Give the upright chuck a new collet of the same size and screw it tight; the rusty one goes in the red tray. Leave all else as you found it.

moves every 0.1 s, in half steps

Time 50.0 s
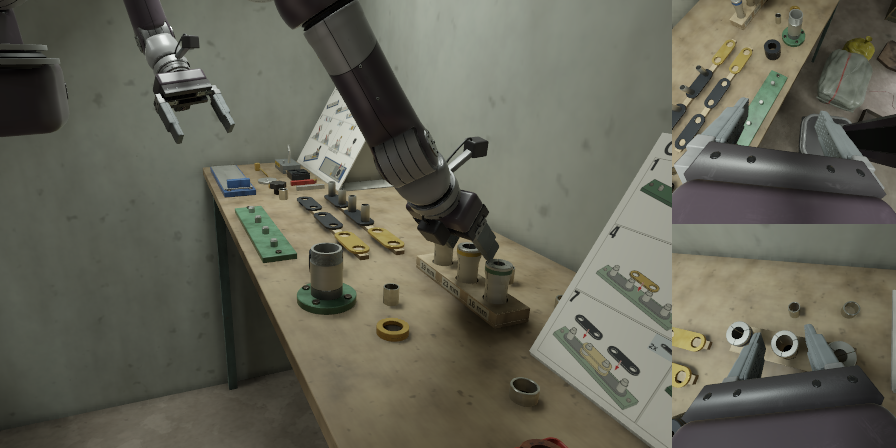C519 R554569424554569548566500425056e480474392 L440535481548574453423510437094e390429492

R498496500500498500460
R496498500500500500460
R496498500500500500490
R496496500500500500490
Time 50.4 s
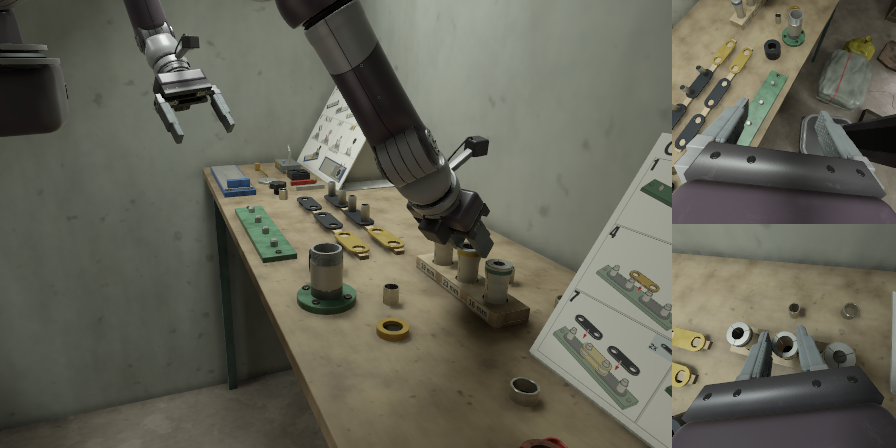C519 R555568424554569548567500426036e480474392 L440535481548574453423510437094e390429492

R496476500500500500490
R496450500
R498418500
R490400499
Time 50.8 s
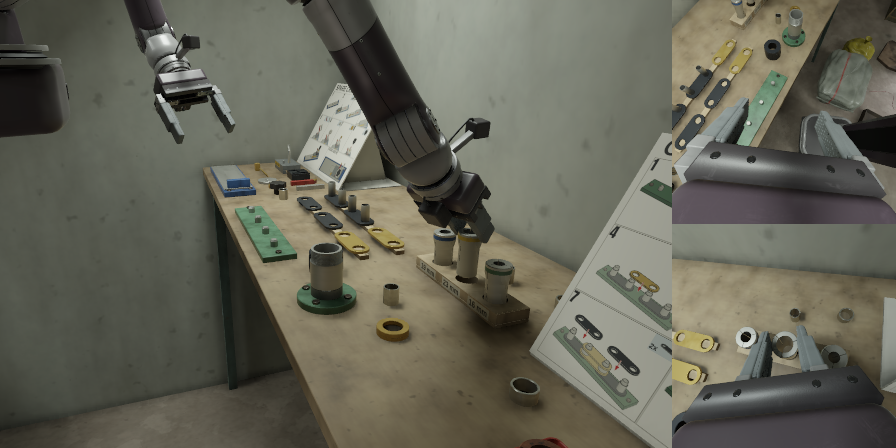C519 R554560424554569548567500426036e479466392 L441535481548574453423510437094e390429492

R463402496502496500500
R433418493502494500500
R408450489500492500500
R394476489500490500500
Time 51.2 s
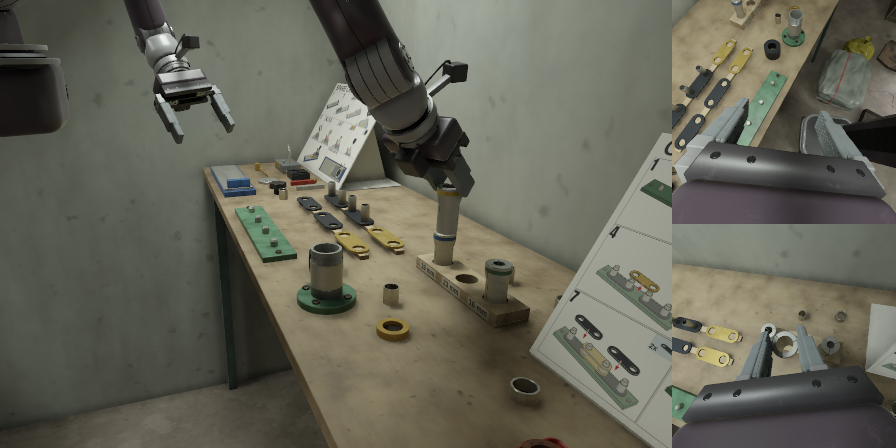C519 R542544422552569550569500428036e470448390 L440535481548574453423510437094e390429492

R388492487500490500500
R386496486500490500500
R388496485500490500500
R392496487500490500500
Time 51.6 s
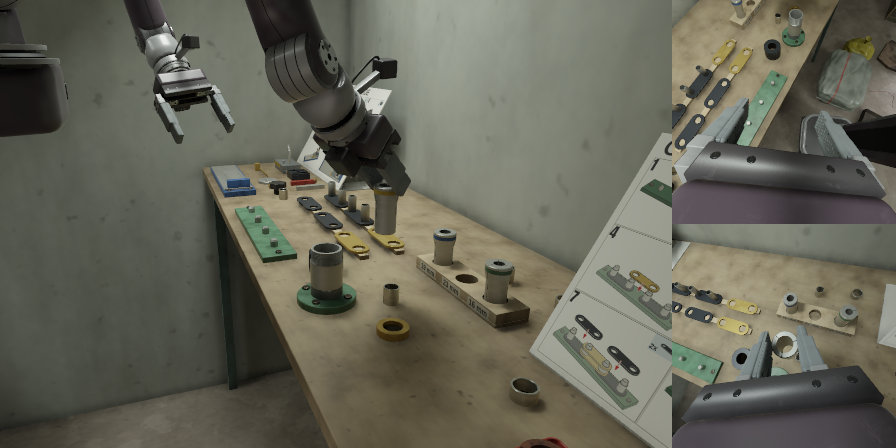C519 R519543419549569553574499432036e459441387 L440535481548574453423510437094e390429492

R402498490502490500500
R417500490502492500500
R441510494500494500500
R463518496500496500500
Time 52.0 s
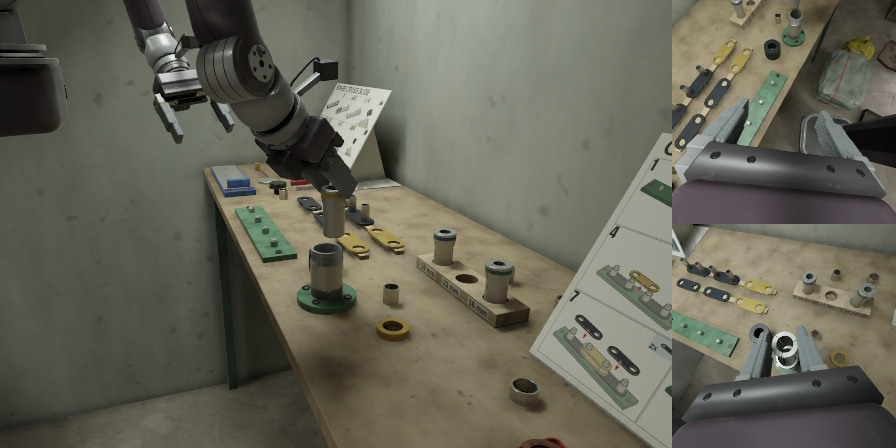C519 R502544417547569556577499436036e452439384 L440535481548574453423510437094e390429492

R482514498
R494504499
hold
hold
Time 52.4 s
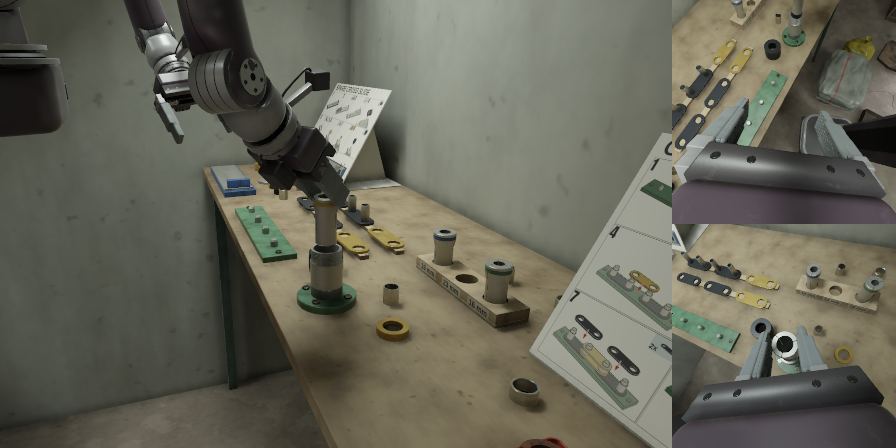C519 R500547417546569556578500437036e453441384 L440535481548574453423510437094e390429492

hold
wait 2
R498498498
hold
hold
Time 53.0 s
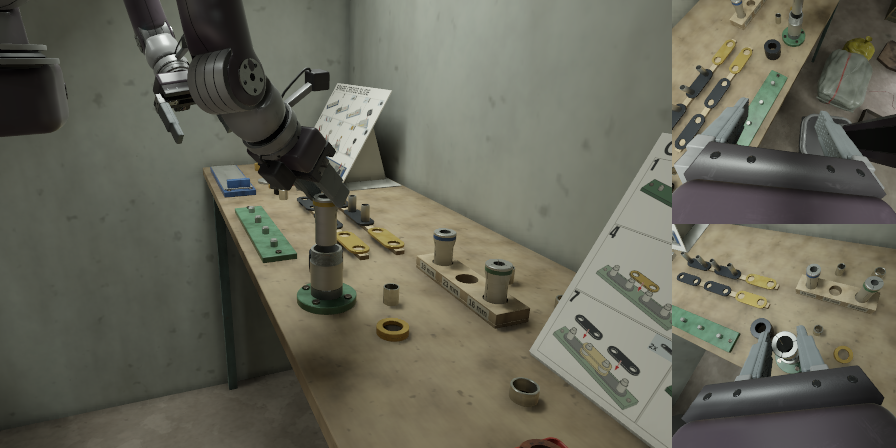C519 R500547416546569556578500437036e453441384 L440535481548574453423510437094e390429492

hold
R498512500
R498530502
R496540502
R496542500
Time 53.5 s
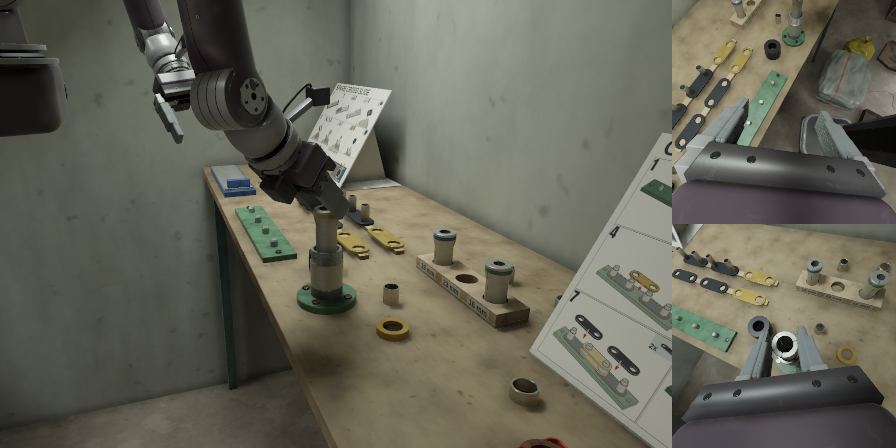C519 R500552417546569556578500437036e455446384 L440535481548574453423511437094e390429492

R496542498
R496540498
R496534498500500500500
R496526498
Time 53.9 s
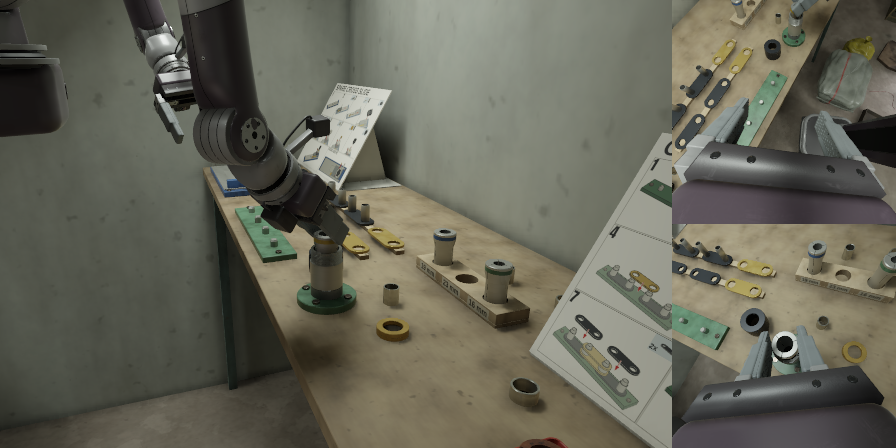C519 R500562417546569556578500437036e458454384 L440535481548574453423511437094e390429492

R496512498
hold
hold
hold
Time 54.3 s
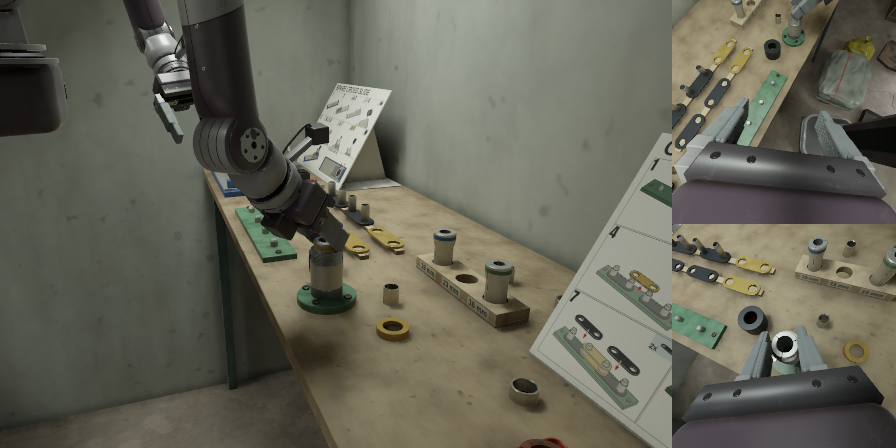C519 R500563417546568556578499437036e458456384 L440535481548574453423510437094e390429492

R498498500500500500500
hold
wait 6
R498498500500500500526
hold
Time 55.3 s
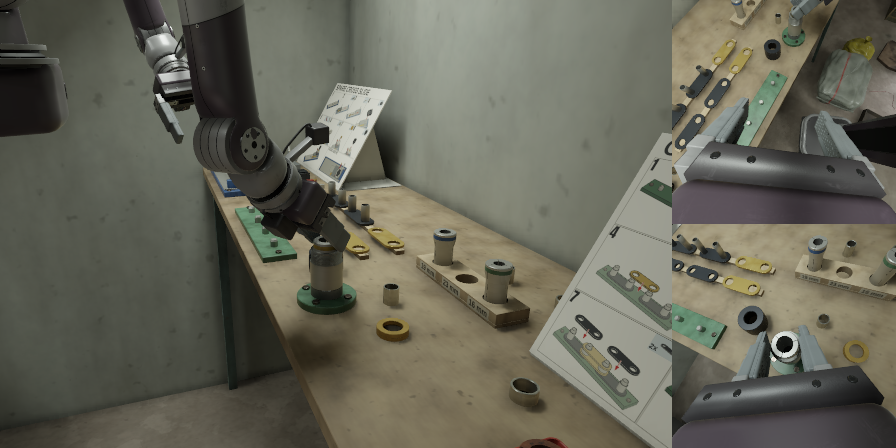C519 R500563417546569556578499437057e458456384 L440535481548574453423510437094e390429492

R498500500
hold
hold
R498480498
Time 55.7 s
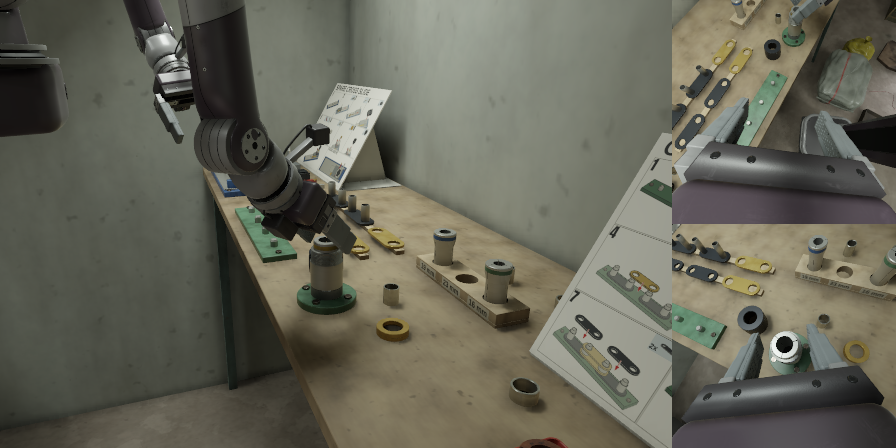C519 R500563417546569556578499437062e458456384 L440535481548574453423510437094e390429492

R501450494500502502500
R523448473498508502500
R553470446496516504500
R571494426495522507500
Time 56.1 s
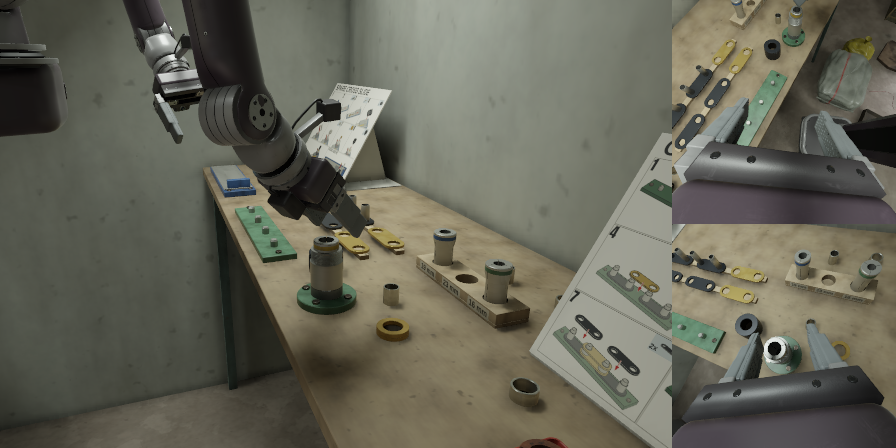C519 R505555411548570553574500433062e458449381 L440535481549573453423511437094e390429492

R578504420495526507500
R571520424494524505500
R558542436494520503500
R538558458496516500500
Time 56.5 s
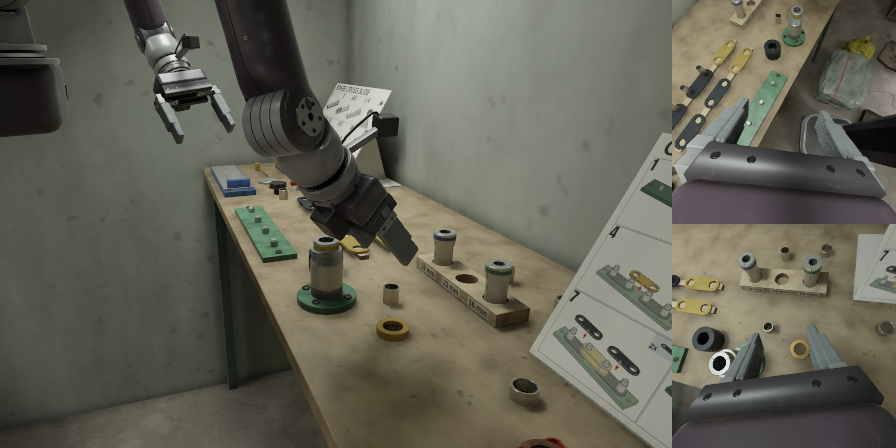C519 R521560395553574542562501421062e464453375 L440535481548574453423511437094e390429492

R516566480
R501562494
R496552500
R496534500
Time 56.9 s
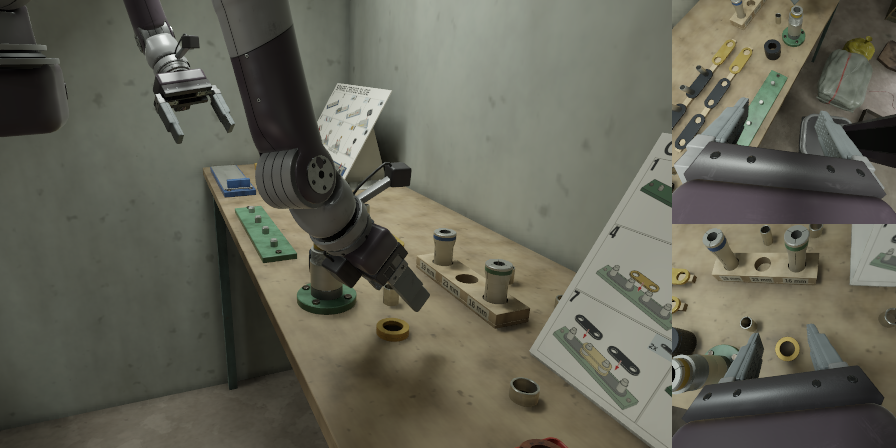C519 R523573393554574540559500419062e467466374 L440535481548574453423511437094e390429492

R496514500
hold
hold
hold
R498500500
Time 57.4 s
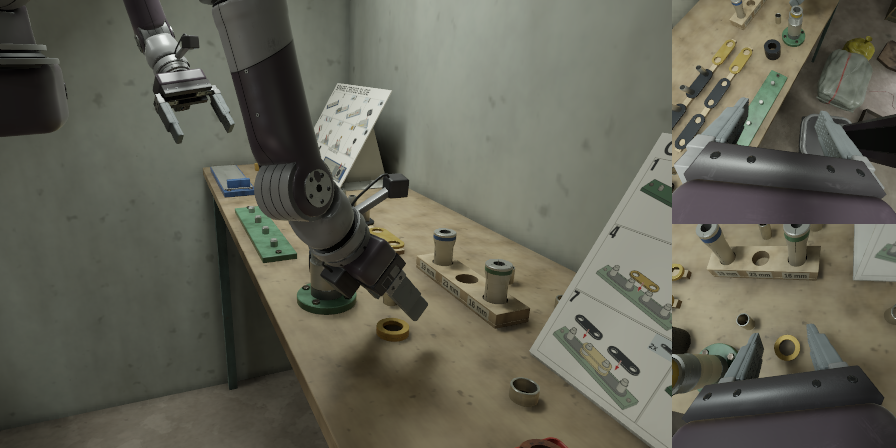C519 R523576393554574539559500419062e467468374 L440535481548574453423510437094e390429492

R498512500
R496524500
R496530500
R498528500
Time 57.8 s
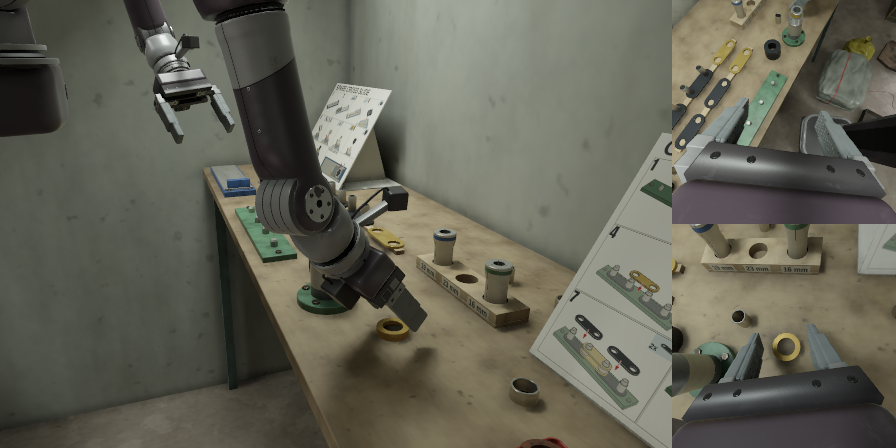C519 R523580393554574540559500419062e468472374 L440535481548574453423510437094e390429492

R496522500
R496516500
hold
hold
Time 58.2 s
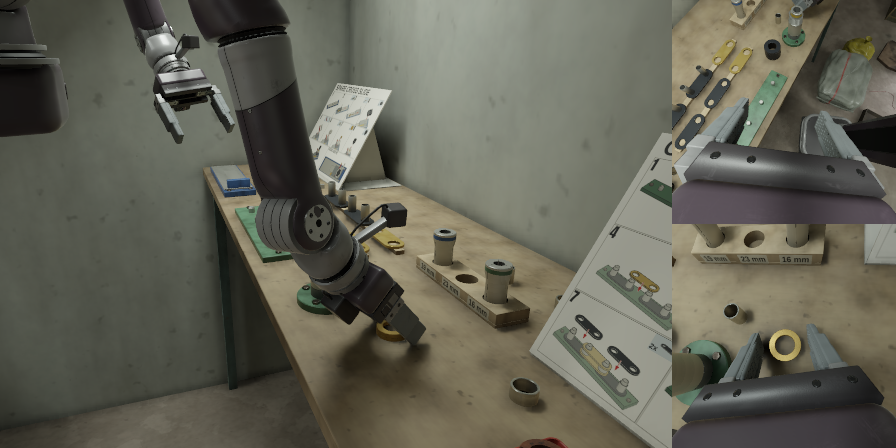C519 R523584393554574540559500419062e468476374 L440535481548574453423510437094e390429492

hold
R496498500500500500460
R498498500500500500460
R498498500500500500460
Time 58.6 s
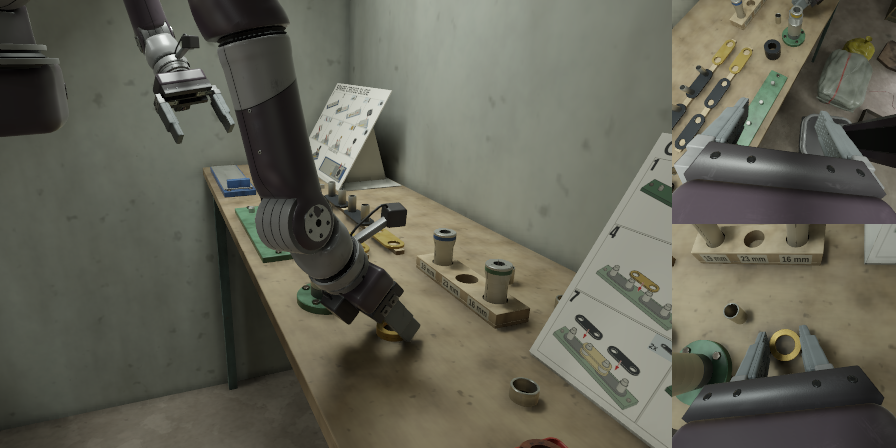C519 R523584393554574539559500419043e468476374 L440535481548574453423510437094e390429492

R498498500500500500490
R498482500500500500490
R498454500500500500490
R498422500
R496394500
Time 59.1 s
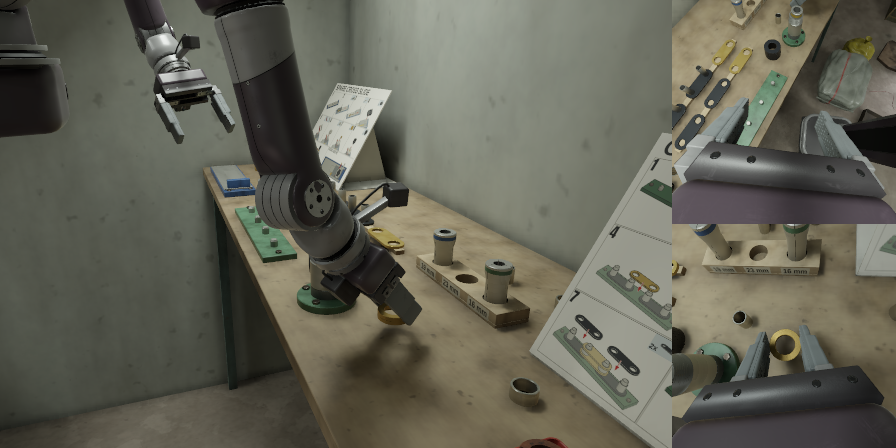C519 R523576393554574539559500419043e467468374 L441535481548574453423510437094e390429492

R487386511500496500500
R471394531500490500500
R449424553500482502500
R427462574500476502500
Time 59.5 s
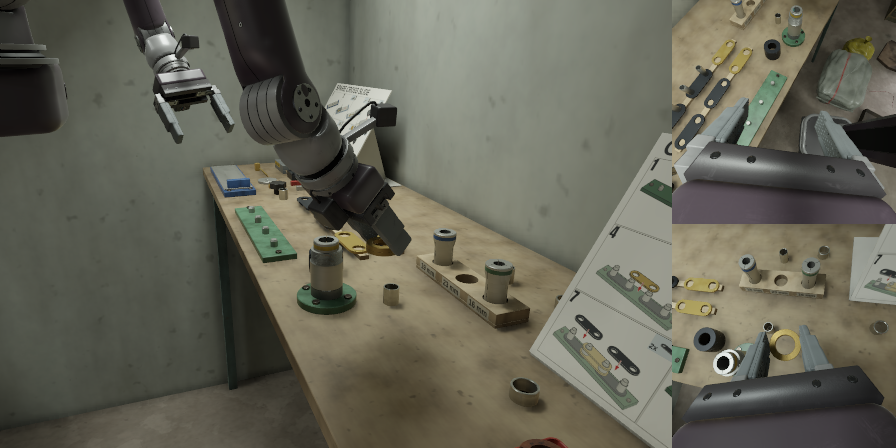C519 R517555399552575542564499423043e461448378 L440535481548574453423510437094e390429492

R420488583502472500500
R424498578502474500500
R440508558502480500500
R460522538502486500500
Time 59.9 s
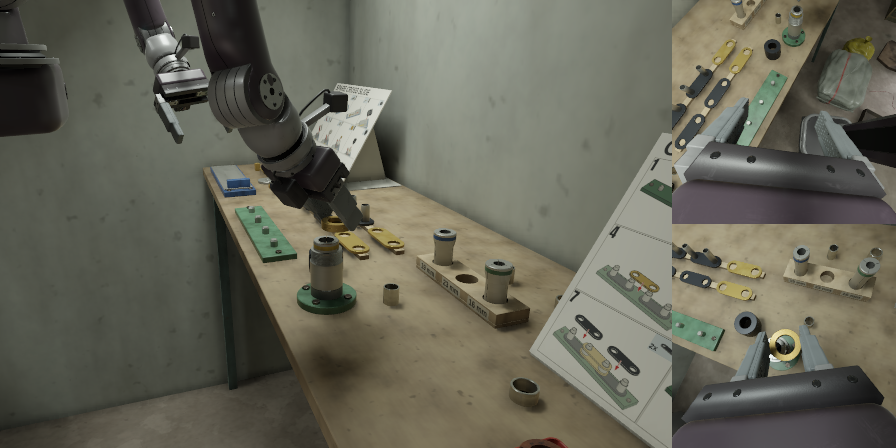C519 R503555414544575550576499434043e456446385 L440535481548574453423510437094e390429492

R478524520502492500500
R489512507
hold
hold
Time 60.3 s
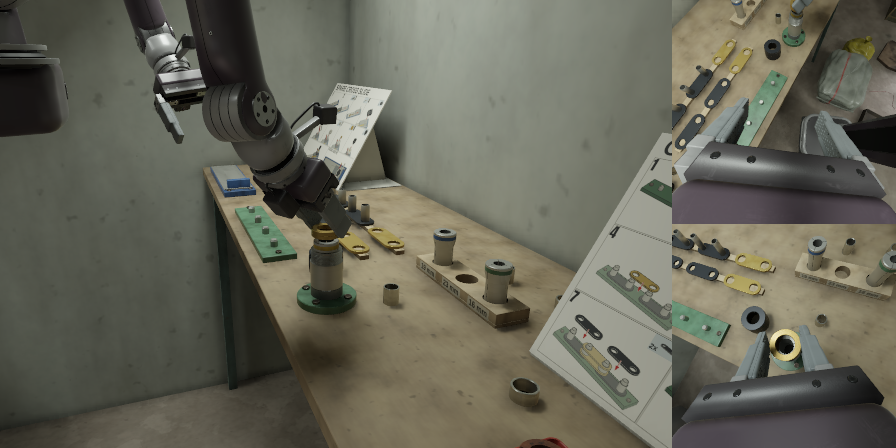C519 R500558417542574552578500437043e456448386 L440535481548574453423510437094e390429492

hold
R498498500
hold
hold
hold
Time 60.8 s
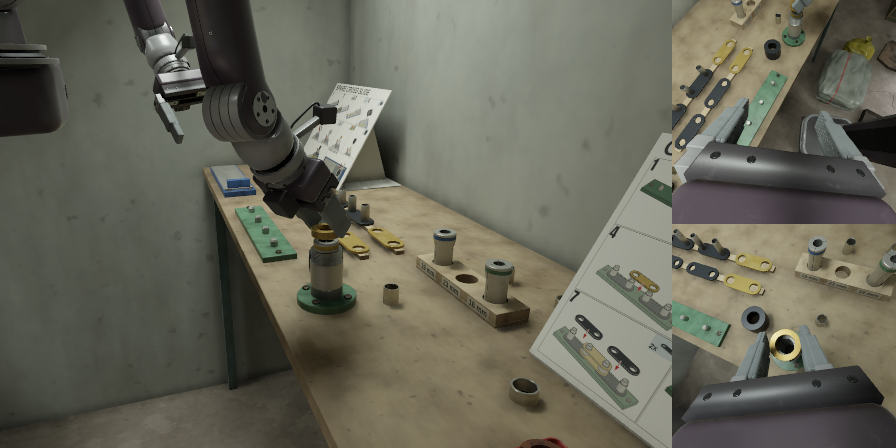C519 R500558417542574552578500437043e456449386 L440535481548574453423510437094e390429492

R498504498
R498510500
R496514500
R496512500
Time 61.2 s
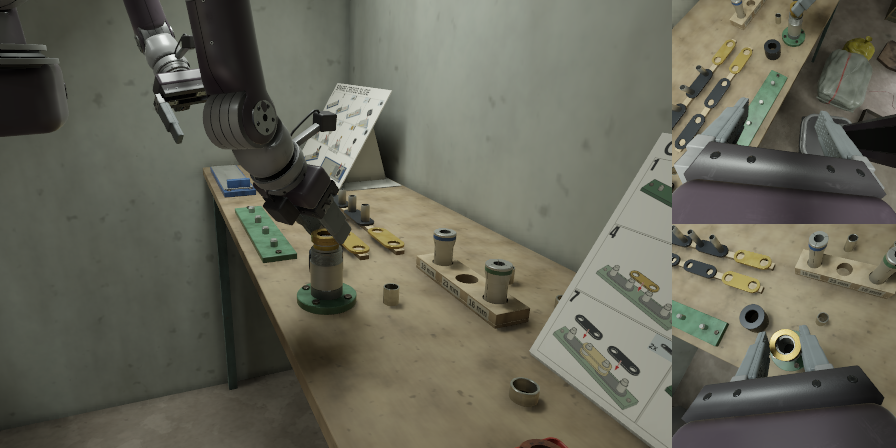C519 R500561417542574552578500437043e457451386 L440535481548574453423510437094e390429492

R498506498
hold
hold
R498500500
R498500500500500500532
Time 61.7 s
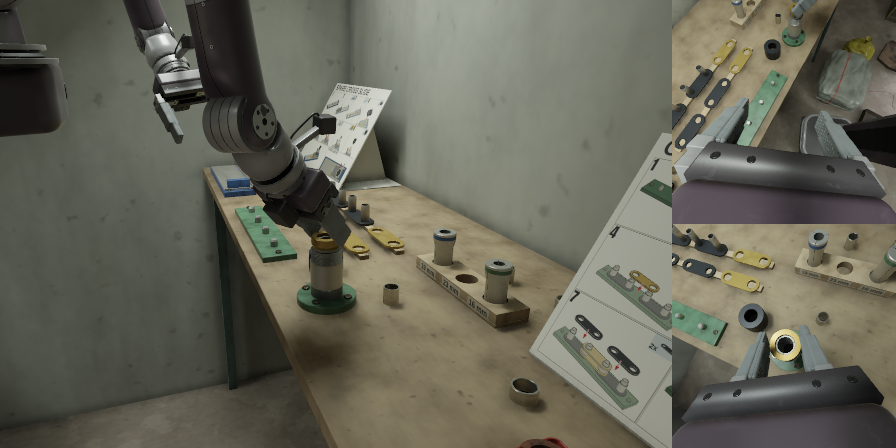C519 R500561417542574552578500437043e457452386 L440535481548574453423511437094e390429492

hold
hold
R498496500
R498492500500498498500
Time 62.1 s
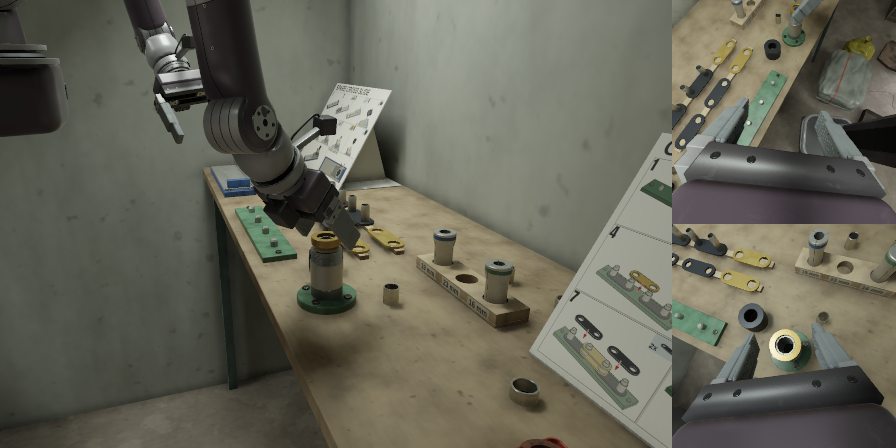C519 R500561417542574552578500437075e457452386 L440535481548574453423510437094e390429492

R496468504494490497500
R497446510487478491500
R494454521474454483500
R495476531463430474500
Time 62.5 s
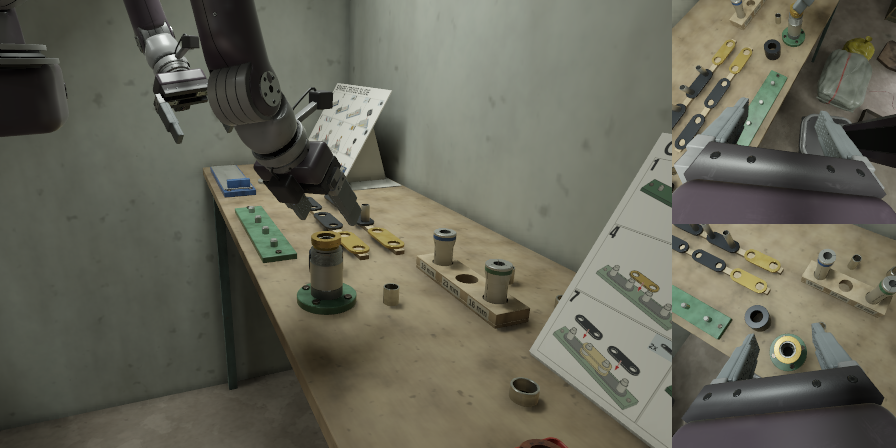C519 R500554419538577551587488453075e454444388 L440535481548574453423510437094e390429492

R496490537459418470500
R496496537461414472500
R494498535463414472500
R495500533465414473500
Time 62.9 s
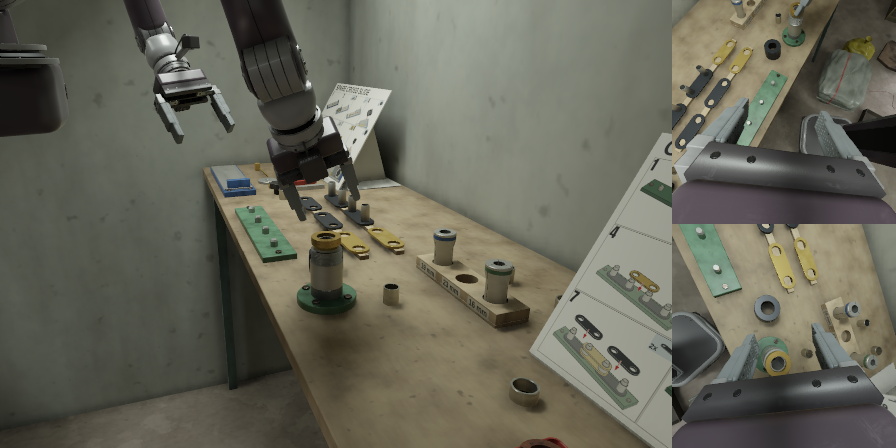C519 R499553427525585547591463519075e455441394 L440535481548574453423510437094e390429492

R496502535467412475500
R494506535468412477500
R493508533468412477500
R495510533468412479500
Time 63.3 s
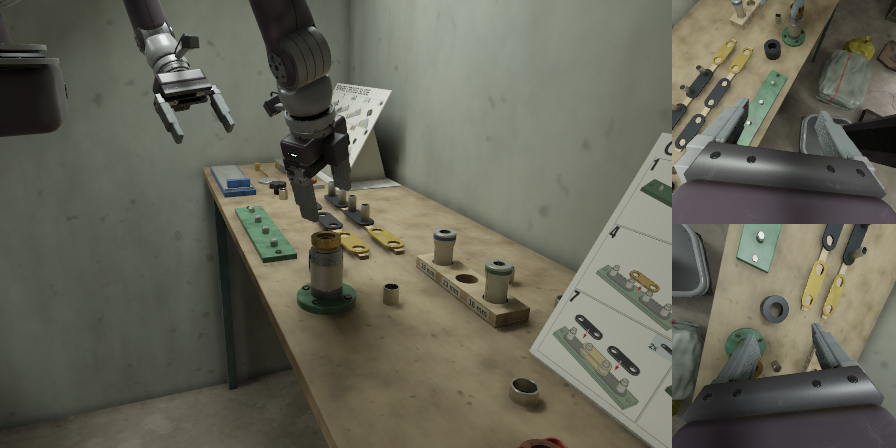C519 R498554434513592536551462577075e459440402 L440535481548574453423511437094e390429492

R495512533468410483500
R495516531469410487500
R496524524471410489500
R496530521473412493500
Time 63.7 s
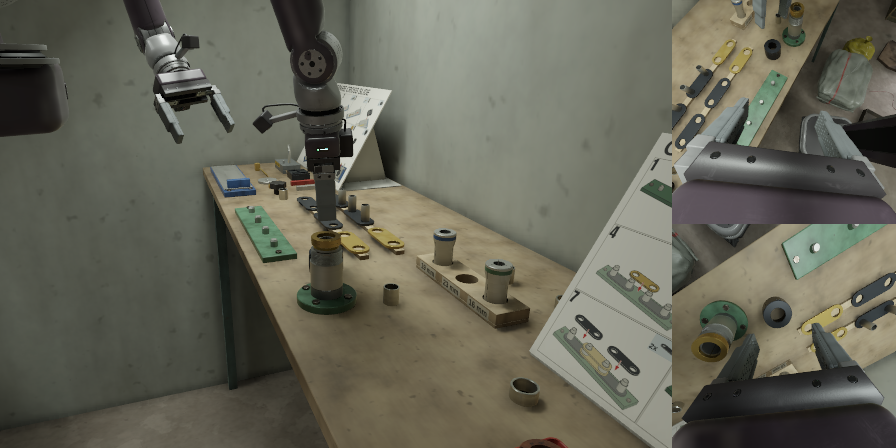C519 R498558441505597522495478598075e465441414 L440535481549574453423511437094e390429492

R497538510476422496500
R498544502478434496500
R496542496482448498500
R495536494486460499500
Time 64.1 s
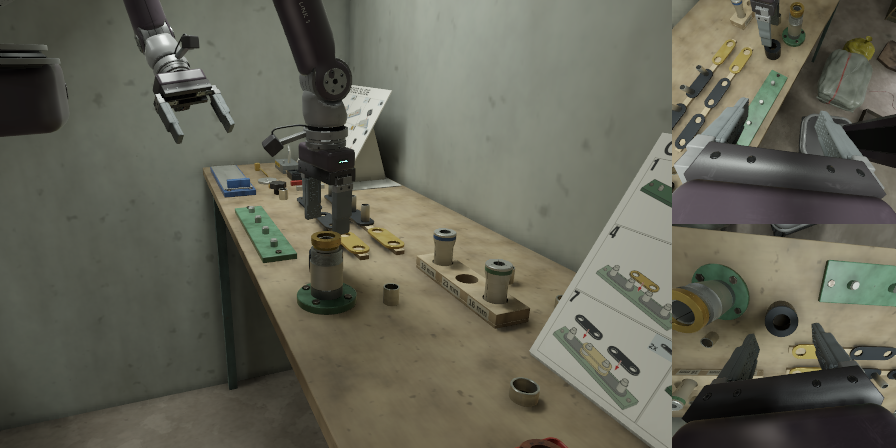C519 R498568443500600504440497580075e468450422 L440535481548574453423511437094e390429492

R498520496492478499500
hold
R498498498500498500500
R498498498500500500500
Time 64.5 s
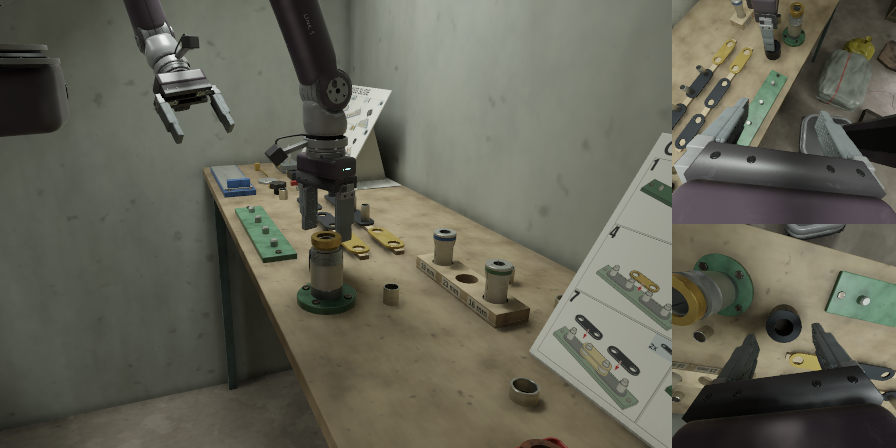C519 R498570442500600500432500573075e468453423 L440535481548574453423510437094e390429492

hold
hold
R498522500
R498548500
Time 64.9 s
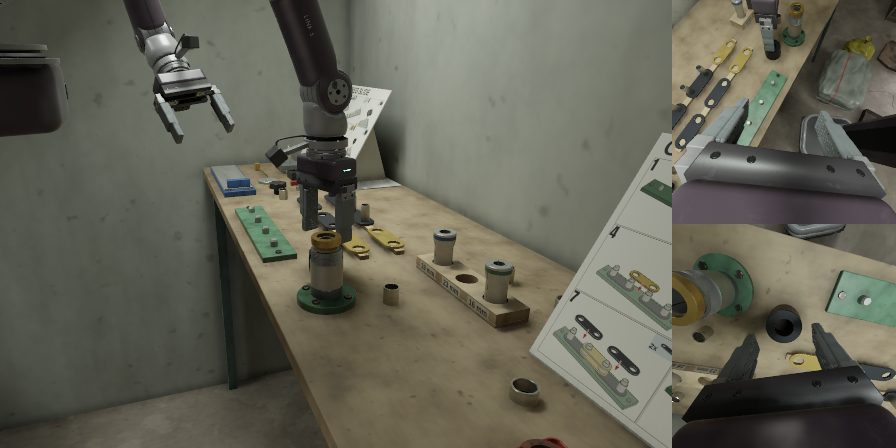C519 R498572442500600500432500574075e468454424 L440535481549574453423511437094e390429492

R498558498
R498554498
R498544500
R498532500
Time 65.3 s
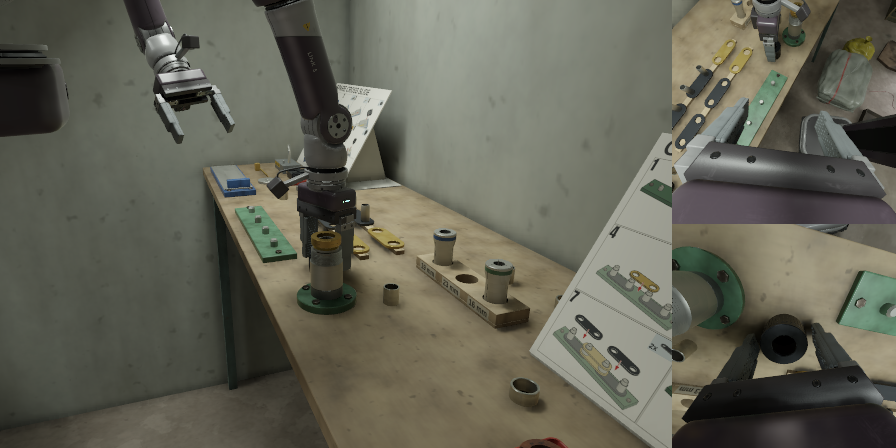C519 R498584442500600500432500574075e470465425 L440535481548574453423510437094e390429492

hold
R500502500
hold
R498498498
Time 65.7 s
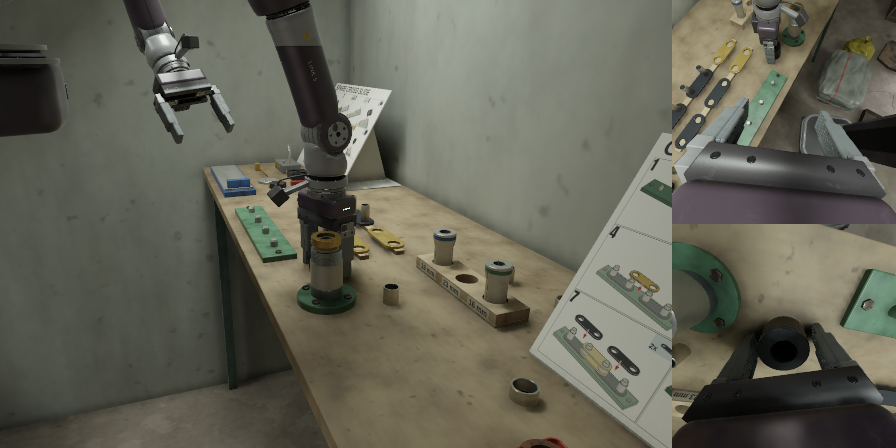C519 R498586442500600500432500574075e471467425 L440535481548574453423511437094e390429492

R498498498500500500460
R498498498500500500460
R498498500500500500460
R498498500500500500490
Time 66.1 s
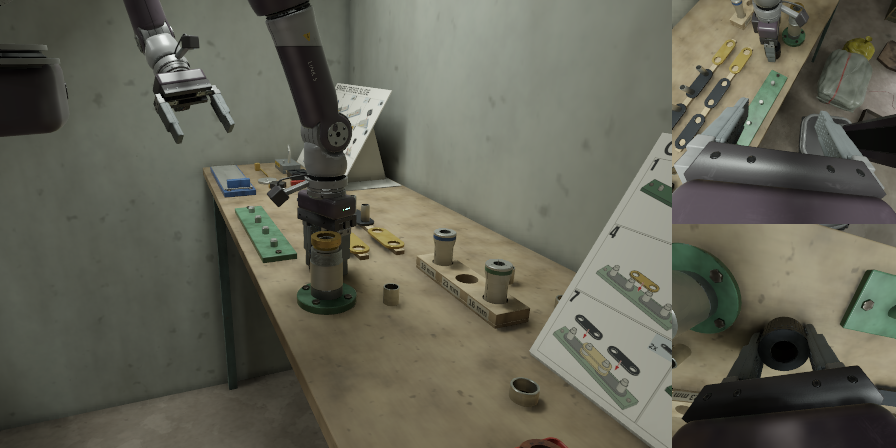C519 R498586442500600500432500574058e471467425 L440535481548574453423510437094e390429492

R498494500500496500490
R498470500500472500490
R498440500500444500500
R500410500500416500500
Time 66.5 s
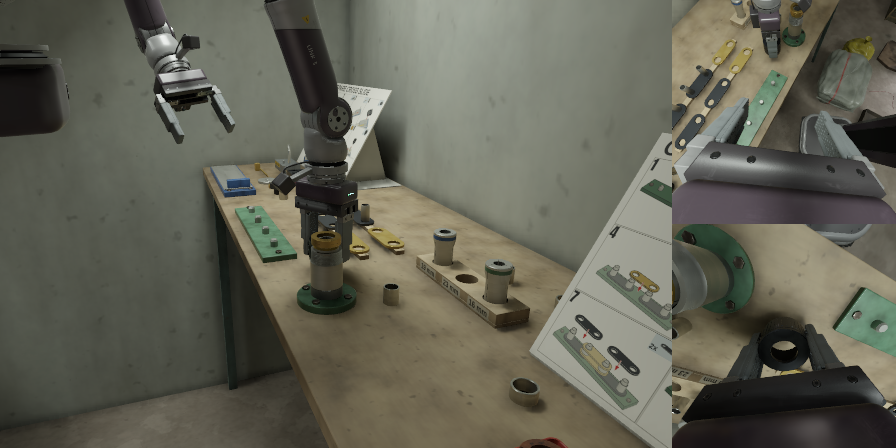C519 R498579442500600500414500552057e470462425 L440535481548574453423510437094e390429492

R498390498500396500500
R497388490500388500500
R498400482500384500500
R500428462500384502500
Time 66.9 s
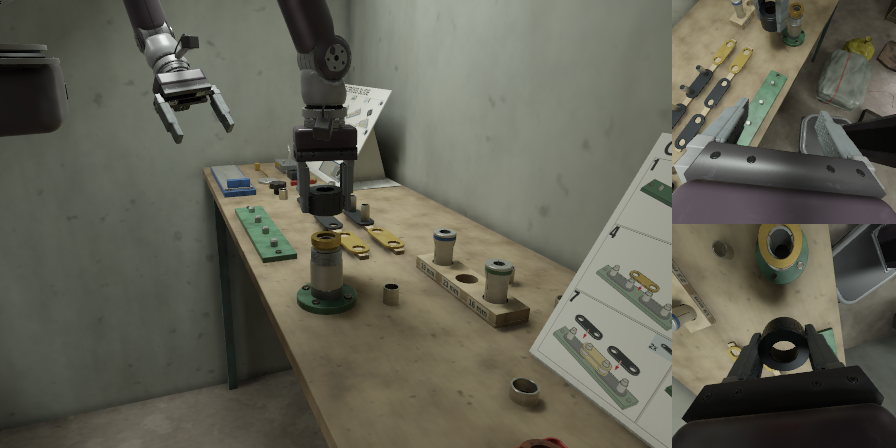C519 R498557440501600500404501471057e465443420 L440535481548573453423510437094e390429492

R502456439500384502500
R502478421500384500500
R501490411500386500500
R499498414500390500500
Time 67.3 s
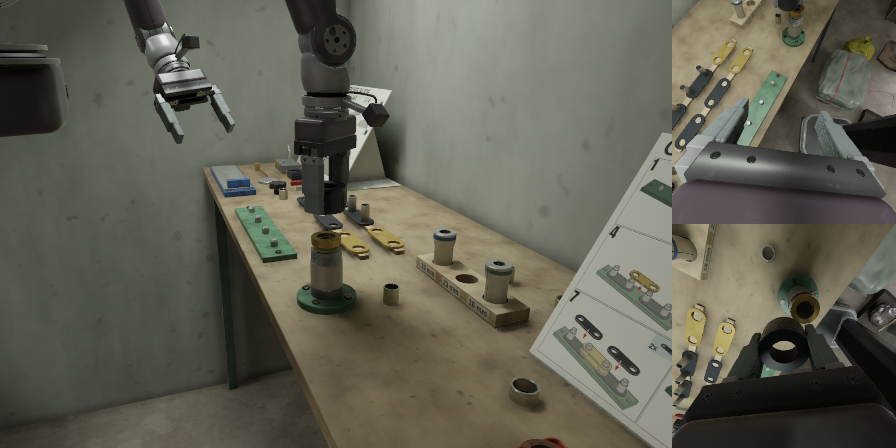C519 R498554423500600501458500409057e465436410 L440535481548573453423510437094e390429492

R499506428500400498500
R498522456500422498500
R498538480498446500500
R499540494498470500500
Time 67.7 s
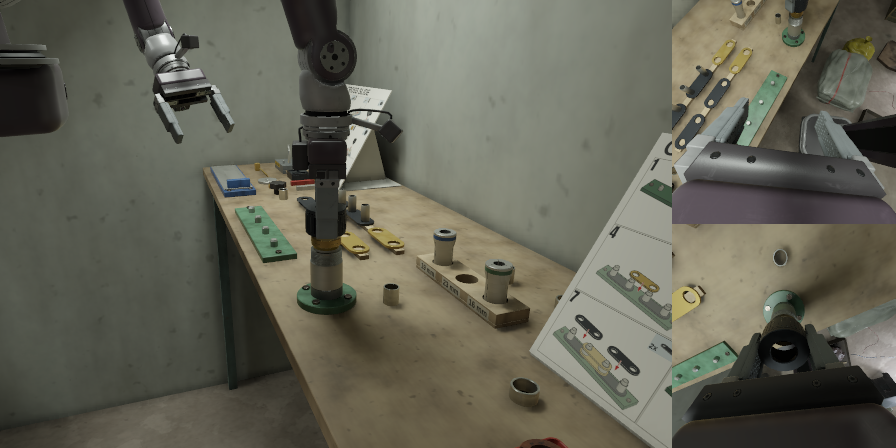C519 R498560415499600500509500400057e469439405 L440535481548574453423511437094e390429492

R498532500
R496516500
hold
R496496498
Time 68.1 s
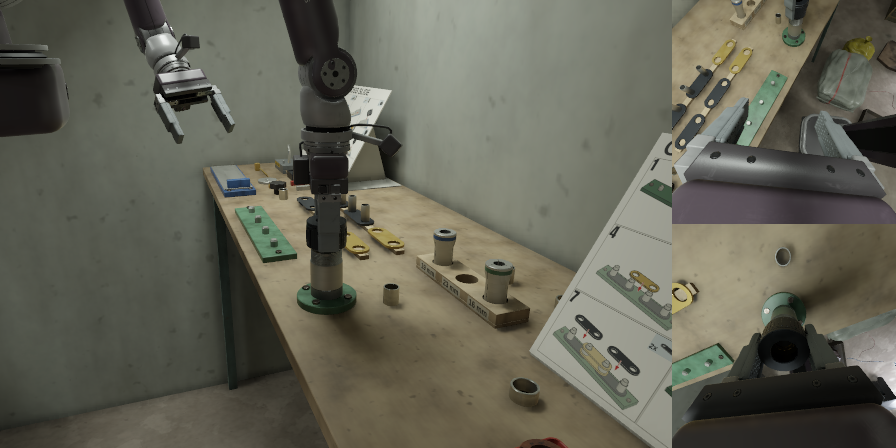C519 R498564415500600500511500401057e470443406 L440535481548574453423510437094e390429492

hold
R498498500
R498502500
R498506500
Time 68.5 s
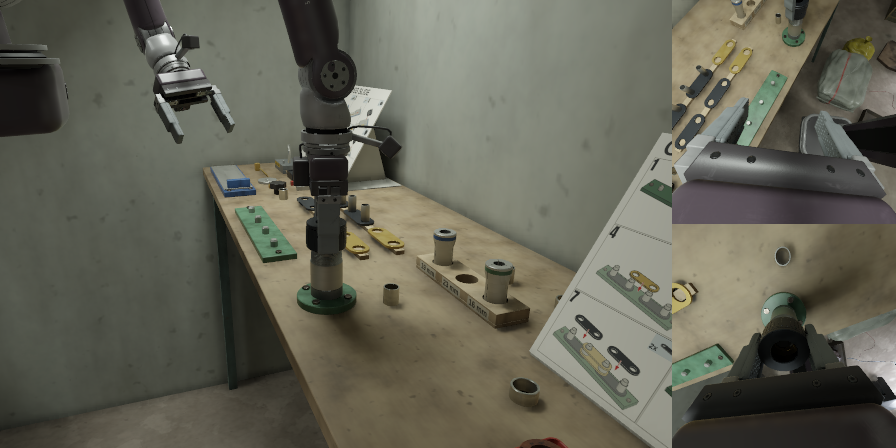C519 R498565415500600500511500401057e471444406 L440535481548574453423510437094e390429492

R498506500
R498504500
R498502498
R498500498
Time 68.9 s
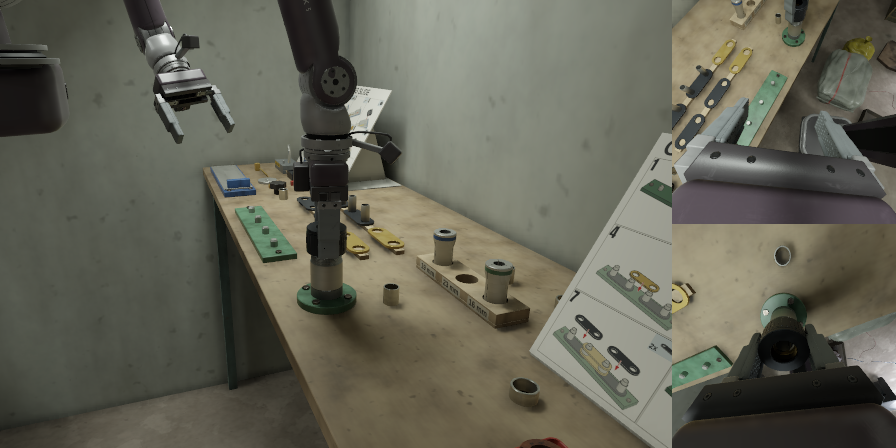C519 R498566415500600500511500401057e471445406 L440535481548574453423510437094e390429492

R498498500
hold
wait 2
R496498500
R496500500
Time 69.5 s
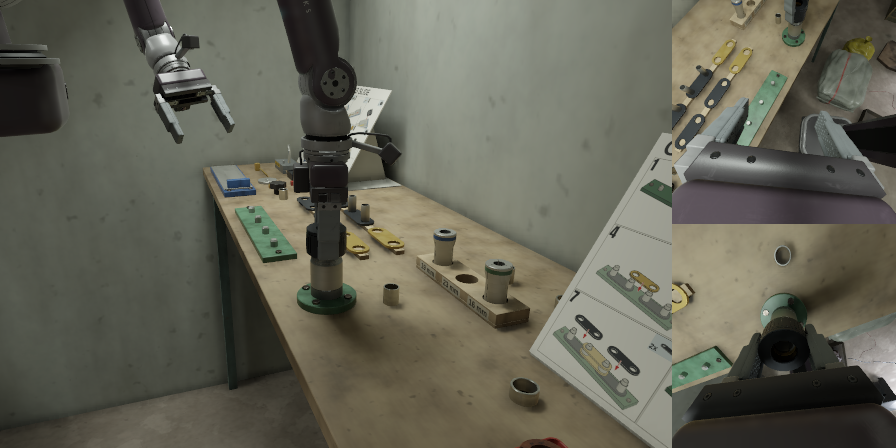C519 R498567415500600500511500401058e471445406 L440535481548574453423510437094e390429492

R498502500
R498496500
hold
hold
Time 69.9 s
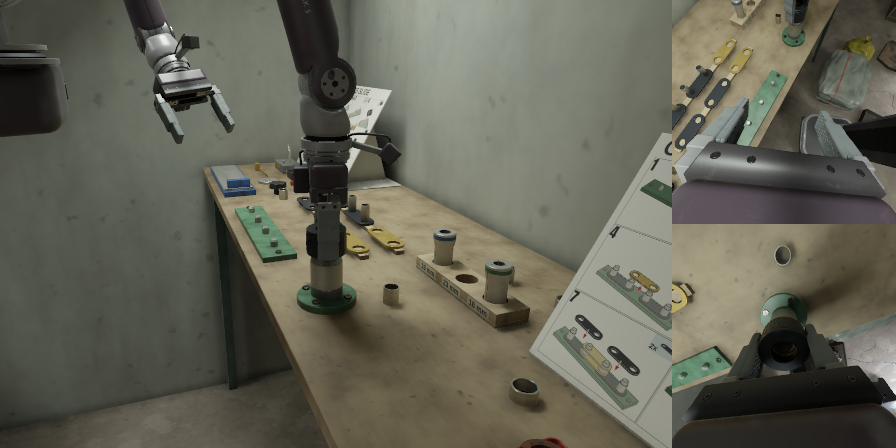C519 R498567415500600500511500401057e471446406 L440535481548574453423510437094e390429492

hold
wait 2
R498496500500506500500
R498496500500518500500
R498496500500558500500
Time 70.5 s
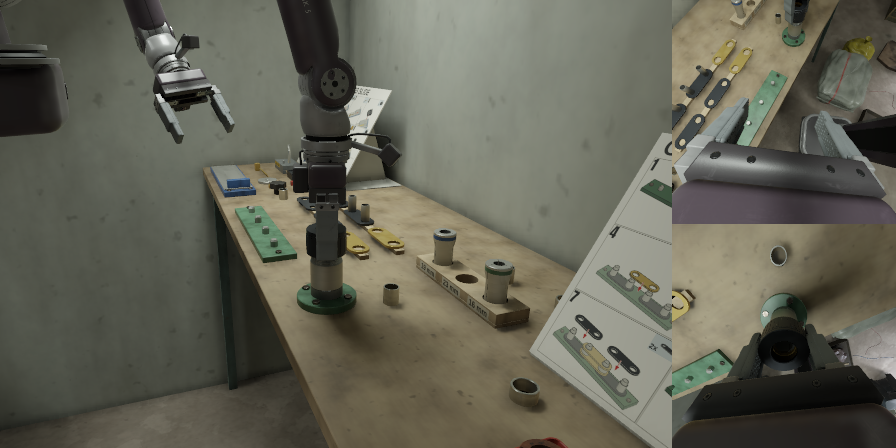C519 R498567415500600500500500400057e471446406 L440535481548574453423510437094e390429492

R498498500500598498500
R498498500500616498500
R498498500500618500500
R498498500500620500500
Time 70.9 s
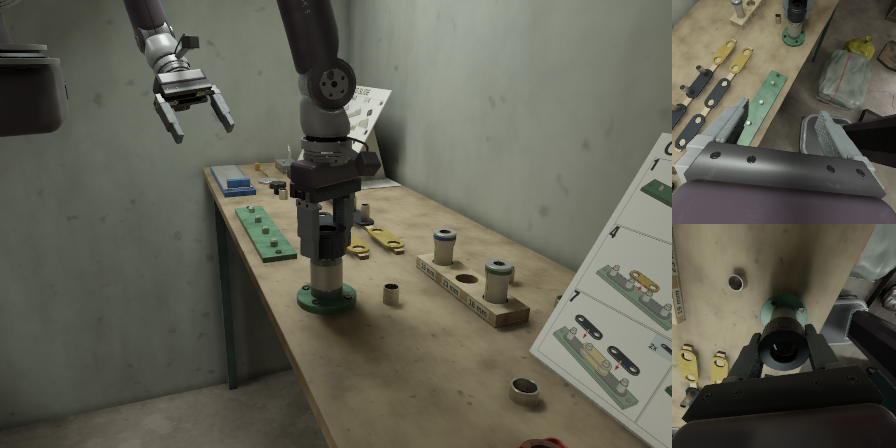C519 R498567415500600500424500434057e471446406 L440535481548574453423510437094e390429492

R498498498498620500500
R498498498498620500500
R498498498498620500500
R498498498498620500500
